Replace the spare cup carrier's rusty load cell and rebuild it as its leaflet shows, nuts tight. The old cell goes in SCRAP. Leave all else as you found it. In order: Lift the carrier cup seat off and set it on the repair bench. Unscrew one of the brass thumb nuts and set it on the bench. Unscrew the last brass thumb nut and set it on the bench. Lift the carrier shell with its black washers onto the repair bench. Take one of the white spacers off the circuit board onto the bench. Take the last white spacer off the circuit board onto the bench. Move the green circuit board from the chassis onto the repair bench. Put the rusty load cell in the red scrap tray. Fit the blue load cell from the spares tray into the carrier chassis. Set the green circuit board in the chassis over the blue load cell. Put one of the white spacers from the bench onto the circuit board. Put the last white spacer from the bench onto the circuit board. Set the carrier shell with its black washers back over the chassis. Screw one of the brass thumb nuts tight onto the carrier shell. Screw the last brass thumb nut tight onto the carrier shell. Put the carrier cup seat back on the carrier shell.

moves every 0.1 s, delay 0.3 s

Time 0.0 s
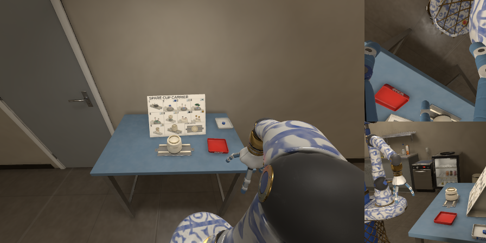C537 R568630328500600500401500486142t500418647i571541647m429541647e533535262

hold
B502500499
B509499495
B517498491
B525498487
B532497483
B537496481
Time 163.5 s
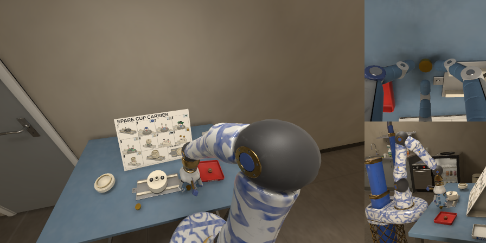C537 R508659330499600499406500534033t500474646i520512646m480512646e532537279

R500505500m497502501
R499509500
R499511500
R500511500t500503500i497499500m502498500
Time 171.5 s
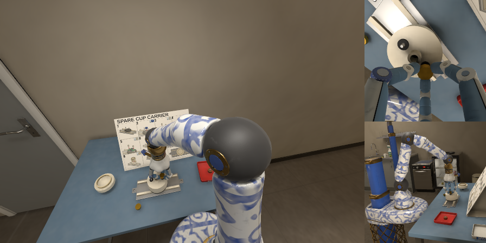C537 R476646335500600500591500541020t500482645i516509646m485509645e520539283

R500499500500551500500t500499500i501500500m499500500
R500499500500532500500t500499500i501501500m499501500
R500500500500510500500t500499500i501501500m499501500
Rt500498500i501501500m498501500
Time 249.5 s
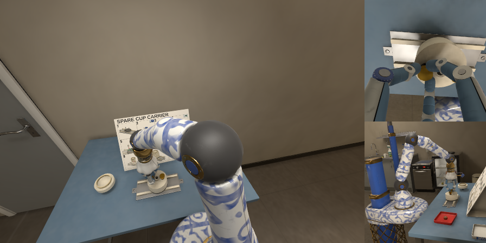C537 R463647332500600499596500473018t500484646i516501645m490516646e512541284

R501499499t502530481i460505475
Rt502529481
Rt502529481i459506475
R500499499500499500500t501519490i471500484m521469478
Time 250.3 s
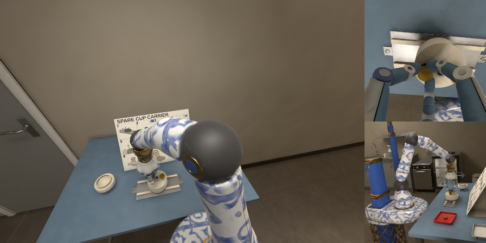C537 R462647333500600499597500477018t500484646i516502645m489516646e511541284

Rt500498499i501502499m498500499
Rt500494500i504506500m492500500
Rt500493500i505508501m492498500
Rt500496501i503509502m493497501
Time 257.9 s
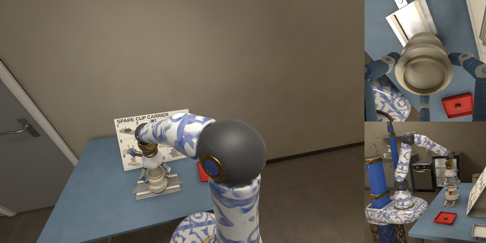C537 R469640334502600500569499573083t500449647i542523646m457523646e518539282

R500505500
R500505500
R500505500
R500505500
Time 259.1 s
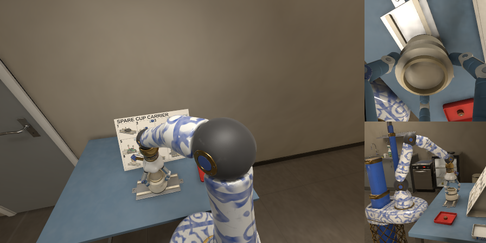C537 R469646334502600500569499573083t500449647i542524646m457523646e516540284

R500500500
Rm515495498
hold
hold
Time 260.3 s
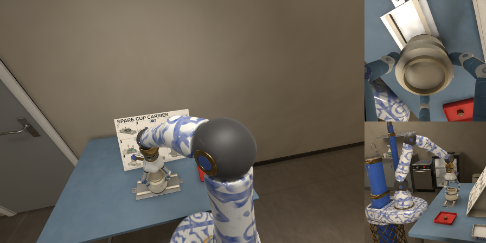C537 R469646334502600500569499573084t500449647i543524646m457524646e516540284

Rt500494500i506504500m494504500
Rt500492500i508506500m492505500
Rt500495500m494505500
hold
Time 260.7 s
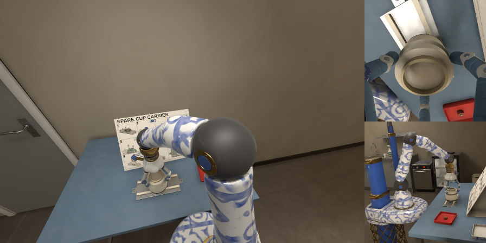C537 R470646334502600500569499573090t500445647i545525646m454525646e516540284

Rt500502500i499500500m501501500
R500492500t500496500i504502500m496503500
R500482500t500492500i507504500m493504500
R501475497
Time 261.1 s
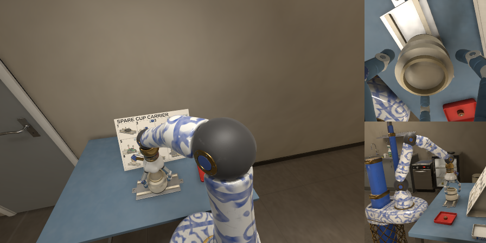C537 R470646334502600500569499573105t500439647i552530646m448530646e516540284

R501472493
R503474484500500501500
R505478473
R506483471
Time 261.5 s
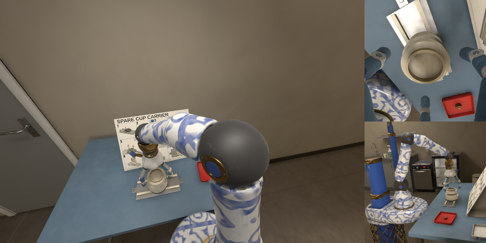C537 R470638333502600500569499573119t500433647i558534647m442534647e519538281

R505487474499500500500
R504490479
R503492484
R502495491
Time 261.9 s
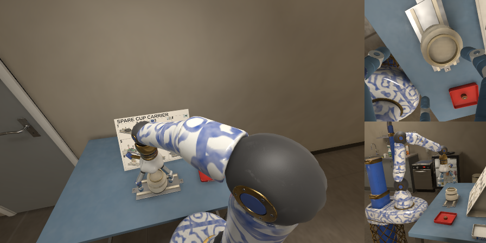C537 R472629322500600501569499573120t500432647i559534647m441534646e525536271

R500498497
hold
R500500500
hold
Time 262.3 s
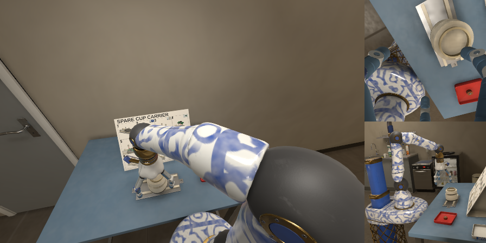C537 R473626316500600500569500573120t500432647i559534647m441534646e529535265

hold
hold
hold
hold
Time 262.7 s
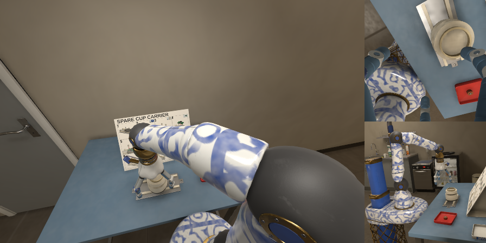C537 R473626316500600500569500573120t500432647i559534647m441534646e529535265

hold
hold
hold
hold
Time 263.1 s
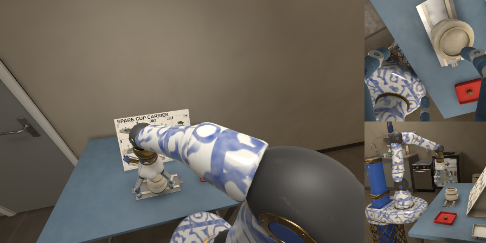C537 R473626316500600500569500573120t500432647i559534647m441534646e529535265

hold
hold
hold
hold
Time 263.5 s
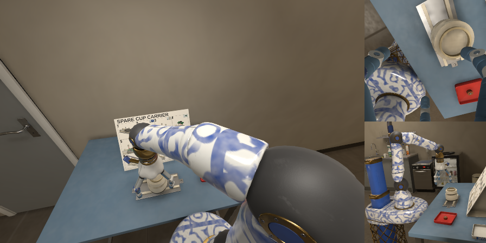C537 R473626316500600500569500573120t500432647i559534647m441534646e529535265

hold
hold
hold
hold
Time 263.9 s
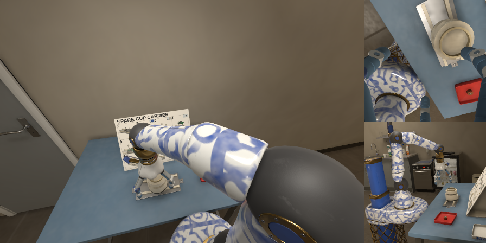C537 R473626316500600500569500573120t500432647i559534647m441534646e529535265

done
